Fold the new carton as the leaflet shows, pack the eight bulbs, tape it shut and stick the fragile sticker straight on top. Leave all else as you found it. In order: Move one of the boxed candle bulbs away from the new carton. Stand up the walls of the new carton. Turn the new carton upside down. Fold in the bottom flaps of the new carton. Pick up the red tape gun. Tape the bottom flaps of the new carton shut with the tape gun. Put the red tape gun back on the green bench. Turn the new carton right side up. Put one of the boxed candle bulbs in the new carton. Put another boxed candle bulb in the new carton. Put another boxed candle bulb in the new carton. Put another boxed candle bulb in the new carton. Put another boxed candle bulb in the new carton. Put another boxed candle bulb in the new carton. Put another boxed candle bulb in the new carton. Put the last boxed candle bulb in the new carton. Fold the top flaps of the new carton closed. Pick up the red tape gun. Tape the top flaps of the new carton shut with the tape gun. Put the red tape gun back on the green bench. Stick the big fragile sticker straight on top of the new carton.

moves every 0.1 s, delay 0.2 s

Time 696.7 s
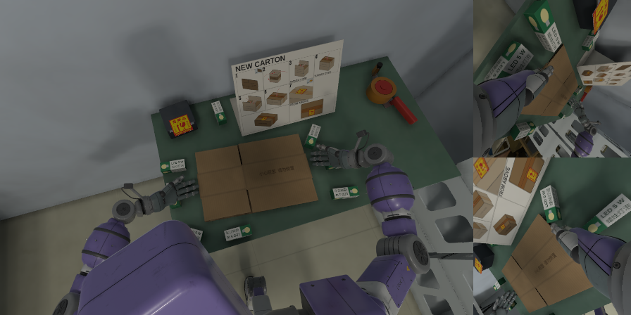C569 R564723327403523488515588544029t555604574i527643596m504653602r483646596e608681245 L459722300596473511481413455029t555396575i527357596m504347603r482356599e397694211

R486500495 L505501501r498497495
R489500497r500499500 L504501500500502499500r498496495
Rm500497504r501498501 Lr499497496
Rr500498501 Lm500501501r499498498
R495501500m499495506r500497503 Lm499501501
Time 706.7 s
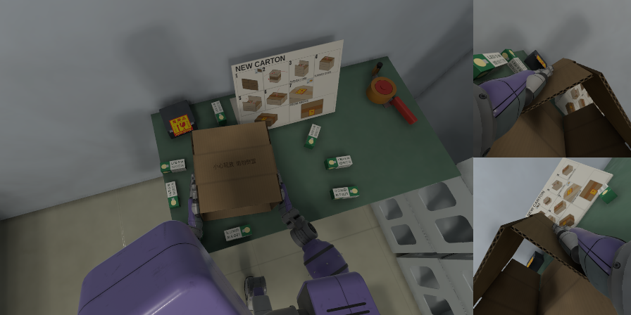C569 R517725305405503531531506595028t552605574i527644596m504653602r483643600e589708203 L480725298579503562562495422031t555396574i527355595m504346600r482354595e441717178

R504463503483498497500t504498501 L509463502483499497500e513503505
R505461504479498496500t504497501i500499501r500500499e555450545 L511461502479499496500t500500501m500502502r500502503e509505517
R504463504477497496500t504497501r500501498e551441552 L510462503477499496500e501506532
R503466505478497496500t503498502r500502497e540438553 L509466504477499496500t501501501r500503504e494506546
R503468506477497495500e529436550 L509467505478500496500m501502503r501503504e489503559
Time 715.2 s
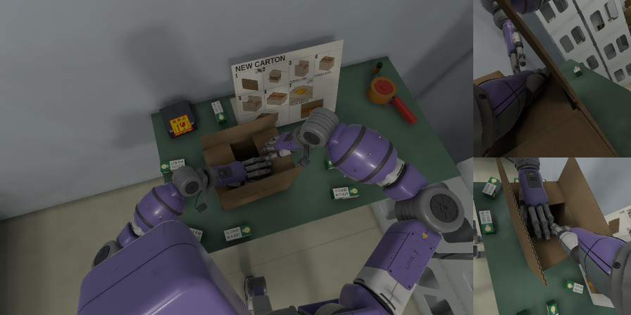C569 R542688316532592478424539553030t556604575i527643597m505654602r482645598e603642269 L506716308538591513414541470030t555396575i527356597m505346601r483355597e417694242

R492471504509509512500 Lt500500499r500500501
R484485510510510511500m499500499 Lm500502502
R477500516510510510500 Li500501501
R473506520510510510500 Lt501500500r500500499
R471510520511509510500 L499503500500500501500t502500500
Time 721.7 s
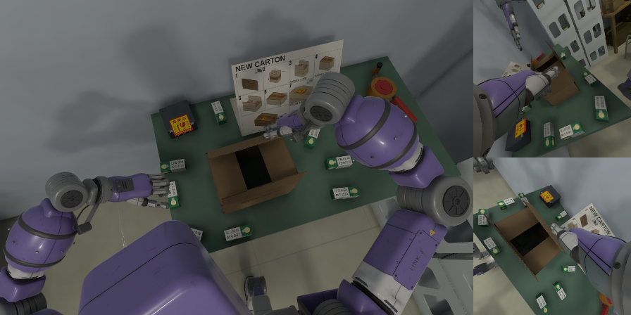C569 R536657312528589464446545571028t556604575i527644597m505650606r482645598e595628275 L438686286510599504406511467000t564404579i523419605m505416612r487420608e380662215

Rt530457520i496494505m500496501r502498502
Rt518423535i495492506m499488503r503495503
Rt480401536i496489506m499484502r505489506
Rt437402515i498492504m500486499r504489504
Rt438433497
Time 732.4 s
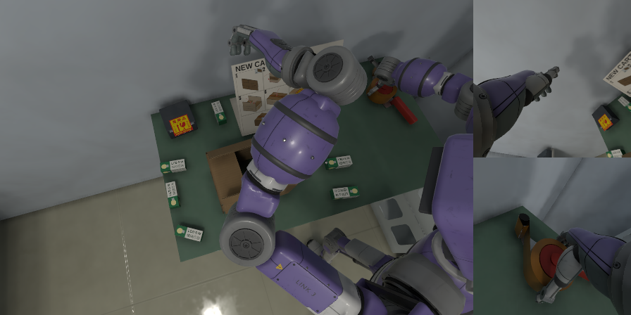C569 R656740417500600500592500538096t515483620i521615618m504616619r488616616e667658350 L502614339443581510529532410000t565404579i523419605m505416611r487421606e504623258

Rt500501502i500498502m500497503r500496503
Rt500501502i500498502m500497503r500495503
Rt500502502i500494503m500496503r500494503
Rt500503502i500499500m500495503r500494501
Rt500505502m500495503r500495501
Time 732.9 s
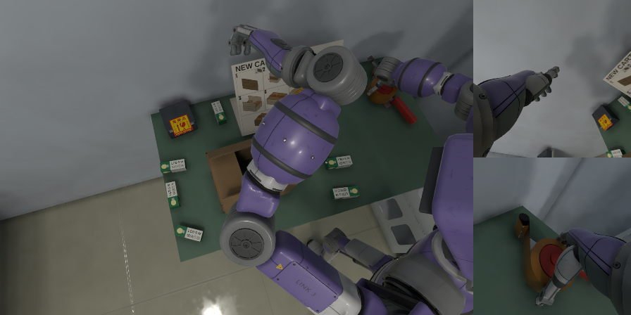C569 R656740417500600500592500538096t515483620i521613620m504613622r488609621e667658350 L502614339442581510529532410000t565404579i523419605m505416611r487421606e504623258

Rt500501500m500495502r500494500
Ri500501499m500494501r500494500
Rt500515504i500493503r500503500
Rt501534505i499484505m500490501
Rt501551502i499476505m500486501
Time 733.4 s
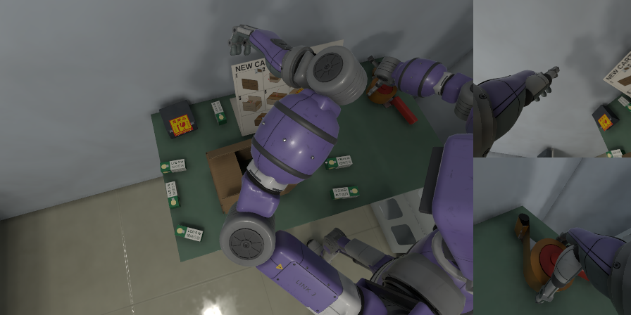C569 R656740417500600500592500538096t515484621i521613620m504607625r488601621e667658350 L502614339442581510529531410000t565404579i523419605m505416611r487421606e504623258

Rt501546501i499477505m500483501
R500500500t501542500i499476505m501480501
R500495500i499475506m501479502
R500489500
R500484501
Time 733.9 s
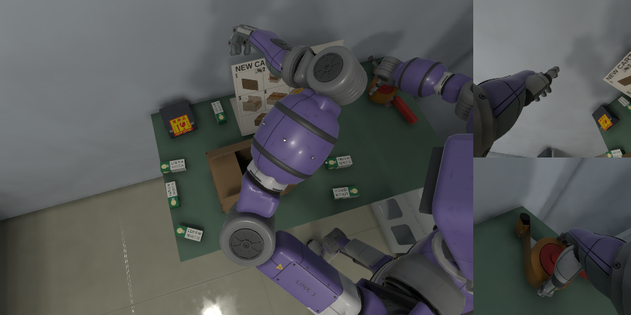C569 R655740417500600500592500539096t515494624i521611620m503609624r488606622e667657350 L502614339443581510529531410000t565404579i523419605m505416611r487421606e504623258

R500484500t500540501i499474506
R500488500
R500494500
hold
hold
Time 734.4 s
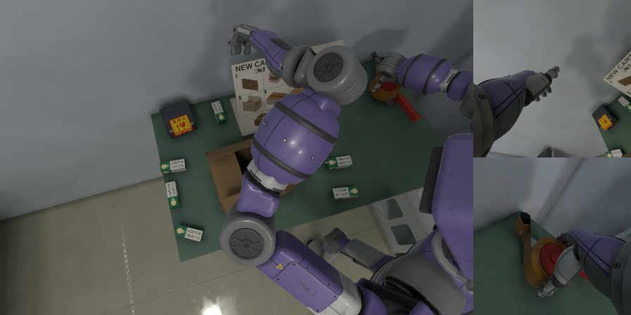C569 R655734417500600500592500539096t515493624i521611620m504610624r488606622e670655349 L502614339442581510529532410000t565404579i523419605m505416611r487421606e504623258

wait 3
R500498499
hold
hold
Rt500540501i499473506m501478502
R500499500
R500491500
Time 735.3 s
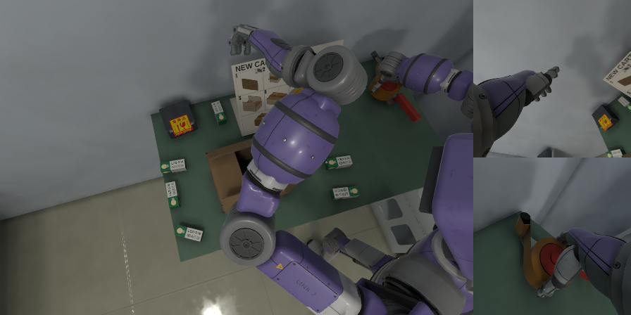C569 R655734417500600500592500539096t515493624i521611620m504609624r488606622e670655349 L502614339442581510529531410000t565404579i523419605m505416611r487421606e504623258

R500477500e506488500
R500465500e509484499
R500463499e509485499
R500470499
R500485499t499539501m501478501
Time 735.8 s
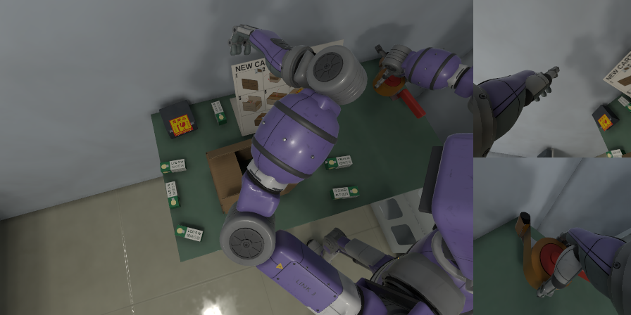C569 R655722417500600500592500538096t515493624i521611620m504609625r488606622e673650349 L502614339442581510529532410000t565404579i523419605m505416611r487421606e504623258

R500495500
hold
hold
B499502498
B495507493
B489514484
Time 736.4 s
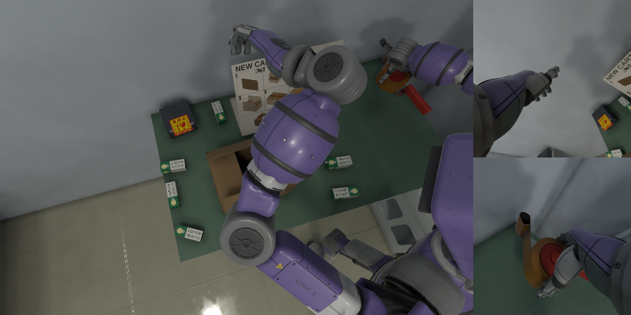C569 R655719417500600500592500538096t515493623i521611620m504609625r488606622e674648348 L502614339442581510529531410000t565404579i523419605m505416611r487421606e504623258

B484521476
B480528469
B477532465
Rt501538501i499472506m500477501 B474536460
B474536460
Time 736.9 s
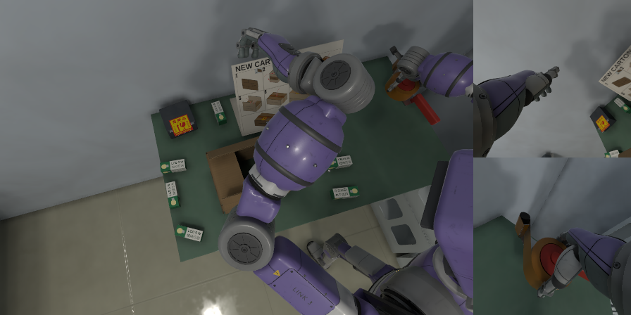C569 R666719402500600500595500531096t515493623i521611620m504609625r488606622e680648328 L508614335443581514522531408000t565404579i523419605m505416611r487421606e503623254

B474535460
B476533463
B480528468
B483523474
B488516482
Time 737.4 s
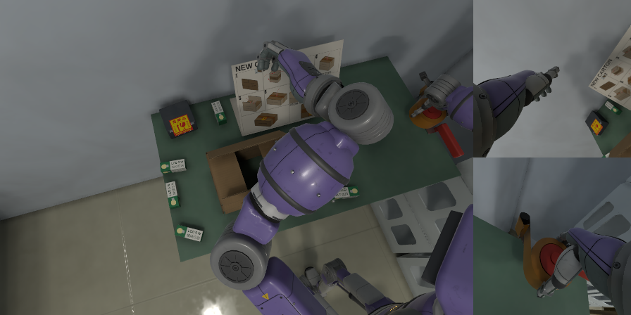C569 R683719371500600500598500518096t515493624i521611620m504609625r488606622e686648297 L516614327446581522509532406000t565404579i523419605m505416611r487421606e501623248

B494509490
hold
hold
hold
hold
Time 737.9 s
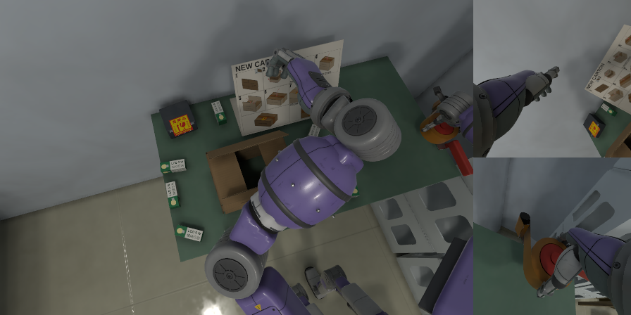C569 R687719361500600500599500513096t515493624i521611620m504609625r488606622e687648290 L518614325447581525504532405000t565404579i523419605m505416611r487421606e500623247

hold
Rt500537502i498471506
hold
hold
hold
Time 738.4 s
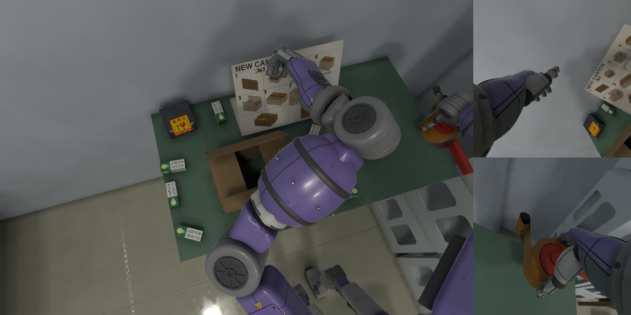C569 R687719361500600500599500513096t515492623i521611620m504609625r488606622e687648290 L519614325447581525504531405000t565404579i523419605m505416611r487421606e500623247

R489490505498488498500 L503503503
R478481510496476497500 L506506506
R472477513495471497500 L507508508
R474478512495471497500t501539502i499475505m502480502 L506507508500500501500
R473478512495470497500 L507507508
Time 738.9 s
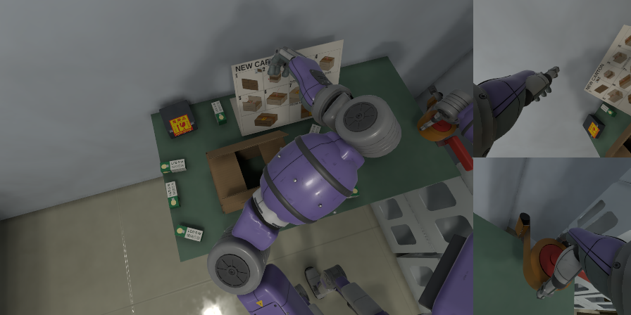C569 R681714363503600497594499534096t514490623i521608621m503607625r488606622e687647290 L520616327447581524504531405000t565404579i523419605m505416611r487421606e501623248

R473478511495470496500 L507507508
R473480510495471496500 L507508508
R472480510496471495500e497492503 L507508508499501501500
R472482510497471494500e496492504 L507507508
R471483509498471492500e497493502 L507507508
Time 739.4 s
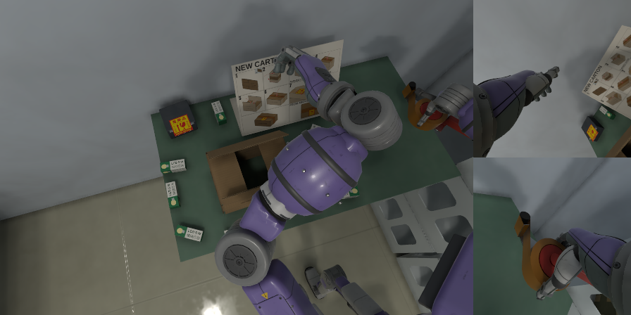C569 R668704369513599492564498577096t515490623i521608621m504607626r488606622e686644291 L524620331446581524504531405000t565404579i523419605m505416611r487421606e504625251

R472485507499472491500e497495502 L507507508
R471485507499472491500 L508507508
R471487506499471491500 L507508508
R472488505499472491500 L506508507500500501500
R471487505499472491500 L507507507
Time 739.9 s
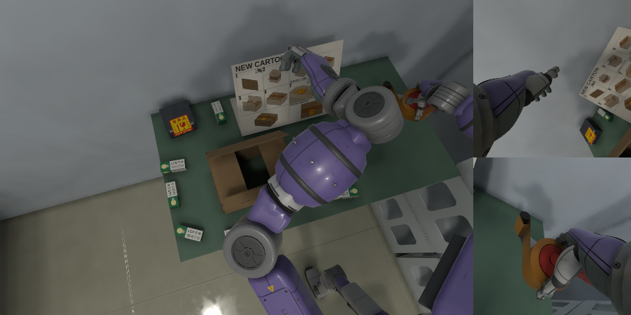C569 R654696373530595499517495598096t515490623i521608621m505607626r488606622e684641292 L527623336446581524503531405000t565404579i523419605m505416611r487421606e508626254

R470487504500472490500 L508507508
R471488503502473489500 L507507508
R471489502504473488500e497495502 L507507508
R470490502505473488500e496494503 L507507508500500501500
R470491501504473488500t501539502m499480501e497495502 L507507508
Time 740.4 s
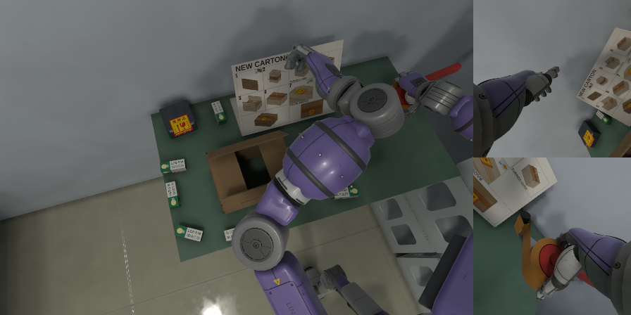C569 R639690376543588519466496594096t515490623i521608621m505607626r488606622e682640294 L531627340445580524503530405000t565404579i523419605m505416611r487421606e511628256

R469492500504473488500e497497502 L507507508
R469490500505473488500e495495503 L507506507500501500500
R469492498506474488500 L507508507
R469492497508475488500 L507507508500500501500
R468494495509475487500 L507508508
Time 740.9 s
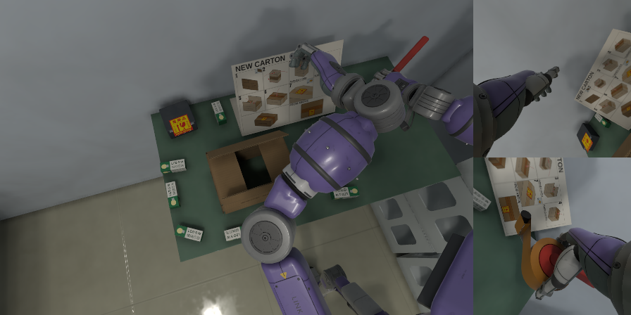C569 R624686378545576548426502567096t517490623i521608621m504606626r488606622e680637295 L535631344445580524502530405000t565404579i523419605m505416611r487421606e515629259

R468494495510475487500 L508507508
R468494494511475487500t498539502i499474505m501481501 L507507508
R468495493511475487500 L507507508
R468496491510475488500 L507507508500501501500
R468496490511475488500 L507507508
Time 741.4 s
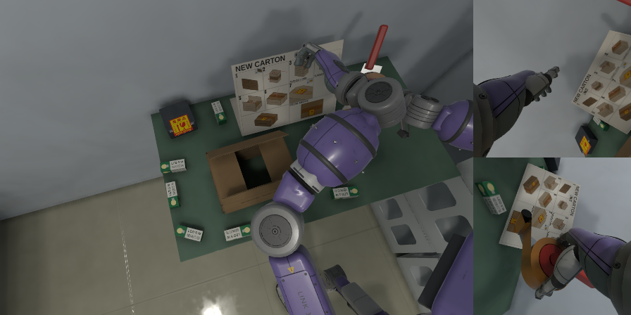C569 R606682376532555577405513529096t517490623i521608621m504606626r488606622e677637297 L538635349444579524502530405000t565404579i523419605m505416611r487421606e520630261

R467498488513476488500e495498503 L507507507
R468500486515477489500e495500503 L507507507
R468501485516478490500e494503503 L507507508e508497503
R468502483517478490500t497539502e494505503 L508507508500500501500e509494502
R469504482517478490500 L507507508e509495502
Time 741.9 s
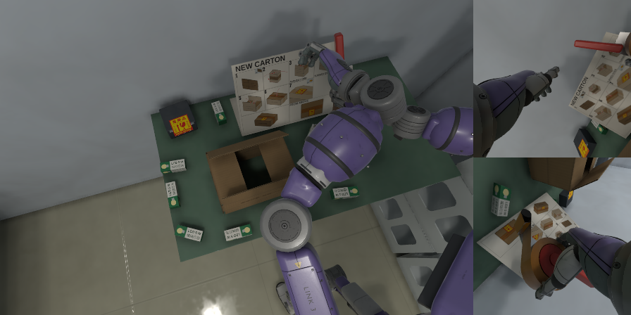C569 R588681371503531595406532493096t517490623i522608621m504606626r488606622e674637299 L542639353443579524501530404000t565404579i523419605m505416611r487421606e525631263

R468503482517477490500 L508507508e509497502
R468505482516477489500 L507508508499501500500e509498502
R471501484516479490500 L506505507e509497502
R482501490510487494500 L504503504e506498501
R494501496
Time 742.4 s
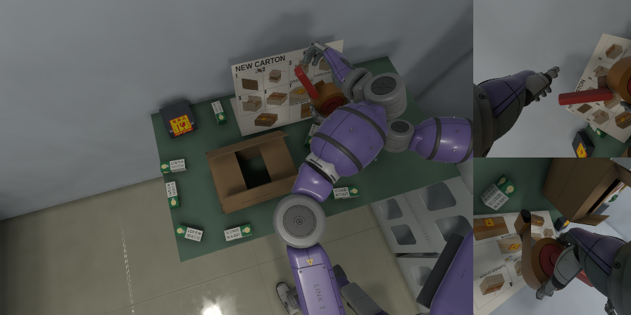C569 R570682362467505594422554470096t515490623i522609621m504606626r488606622e669639301 L546642357443579523500529404000t565404579i523419605m505416611r487421606e530629264

hold
R500499499500500501500
hold
hold
hold
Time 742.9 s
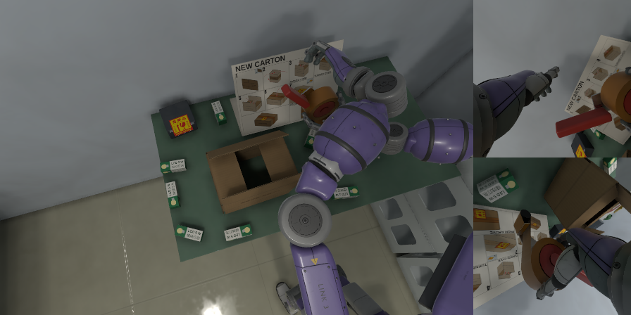C569 R567682360460500592426559468096t515490623i522608621m504607626r488606622e669640301 L546643358443579523500529404000t565404579i523419605m505416611r487421606e530629264

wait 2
L500499499
hold
R500499500
hold
Rt500539502i498473505m501480501
L496508500499500500500e495499498
L488523500497501500500e488504498
L482534500496501499500e483511497
L480539501495502498500e482517496
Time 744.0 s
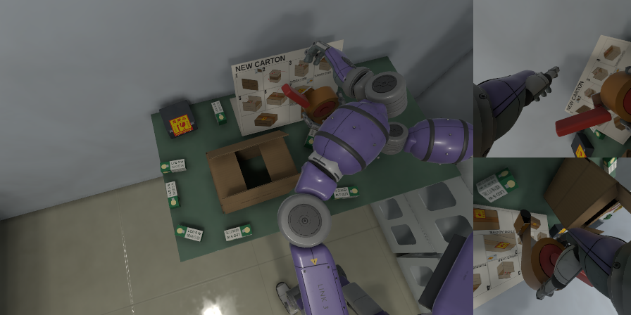C569 R567682360460500592426559468096t515490623i522608621m505606626r488606622e669640301 L545645358443579523500528404000t565404579i523419605m505416611r487421606e528629264

L481536500496502498500e484517497
L483534499496501499500
L486530496
L487525493500499499500
L491518490502499499500
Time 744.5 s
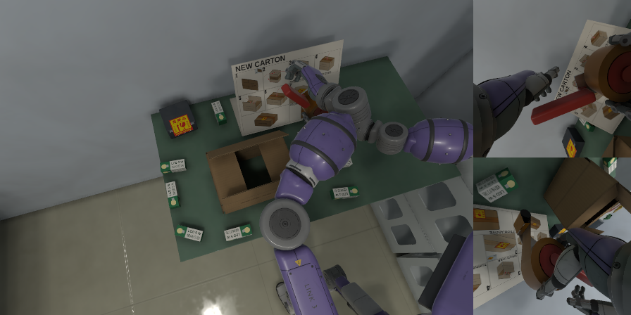C569 R567682360460500592426559468096t515490623i522608621m505606626r488606622e669640301 L536664357445581518498520402000t565404579i523419605m505416611r487421606e520638262

L493514488502498500500
L497509487
Rt501539502i497473505 L500504486501498500500
L502501488
Lr500501500
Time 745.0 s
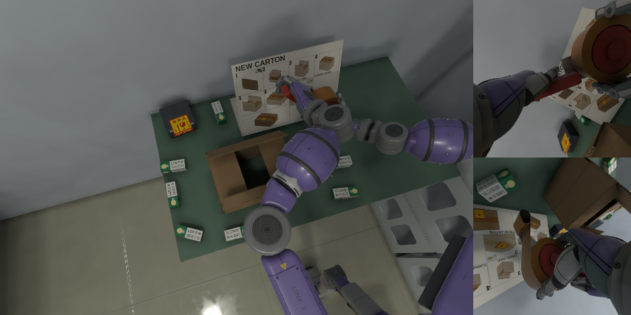C569 R567682360460500592426559467096t514490623i523608621m505607626r488606622e669640301 L532671352445581519500523403000t565404579i523419605m505416611r487421606e513642258

L500500498
Rt504539502m500479501
Li499513493m500515492
hold
Li499512492m500513492
